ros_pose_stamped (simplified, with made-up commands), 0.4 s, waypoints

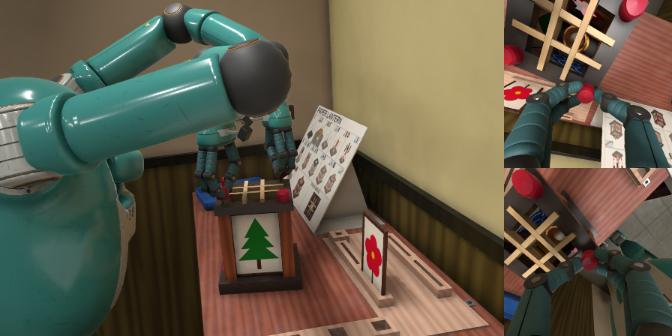R 331 -46 219, -1 0 -100, -78 -62 1, 14, tips 0 -16 144, 12 16 146, -12 15 146. L 475 36 219, 0 1 -100, -14 99 0, 13, tips 0 15 144, 12 -15 146, -12 -16 146. Base. Camera 193 -922 506, 22 94 -27, 97 -25 -9
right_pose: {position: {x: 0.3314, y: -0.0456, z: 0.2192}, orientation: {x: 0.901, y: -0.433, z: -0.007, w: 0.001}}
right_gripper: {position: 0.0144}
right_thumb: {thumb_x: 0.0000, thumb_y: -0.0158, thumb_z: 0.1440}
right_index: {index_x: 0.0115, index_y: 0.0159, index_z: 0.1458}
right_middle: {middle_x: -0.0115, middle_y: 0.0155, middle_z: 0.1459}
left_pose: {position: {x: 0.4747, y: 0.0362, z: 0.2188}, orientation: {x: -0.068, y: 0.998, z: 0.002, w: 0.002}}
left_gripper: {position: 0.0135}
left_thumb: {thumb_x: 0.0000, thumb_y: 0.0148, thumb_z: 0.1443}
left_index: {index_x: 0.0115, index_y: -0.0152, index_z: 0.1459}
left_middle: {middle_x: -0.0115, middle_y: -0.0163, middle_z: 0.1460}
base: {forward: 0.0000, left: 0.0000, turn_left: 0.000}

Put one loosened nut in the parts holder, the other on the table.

right_pose: {position: {x: 0.3316, y: -0.0635, z: 0.2368}, orientation: {x: 0.710, y: -0.704, z: -0.006, w: 0.003}}
right_gripper: {position: 0.0004}
right_thumb: {thumb_x: 0.0000, thumb_y: 0.0074, thumb_z: 0.1328}
right_index: {index_x: 0.0115, index_y: -0.0032, index_z: 0.1372}
right_middle: {middle_x: -0.0115, middle_y: -0.0053, middle_z: 0.1369}
left_pose: {position: {x: 0.4788, y: 0.0594, z: 0.2403}, orientation: {x: 0.246, y: 0.969, z: 0.004, w: -0.001}}
left_gripper: {position: 0.0006}
left_thumb: {thumb_x: 0.0000, thumb_y: -0.0103, thumb_z: 0.1307}
left_index: {index_x: 0.0115, index_y: 0.0047, index_z: 0.1370}
left_middle: {middle_x: -0.0115, middle_y: 0.0046, middle_z: 0.1371}
